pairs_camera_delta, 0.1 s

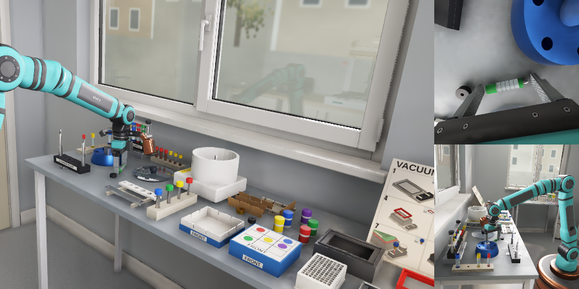R -405 92 1477, -10 96 26, 5 -25 97, 92. Camera 533, 10 -96 -26

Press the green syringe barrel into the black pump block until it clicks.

position x=+2 y=-17 z=-4 rotation rx=+1.7 ry=-2.5 rz=-0.7
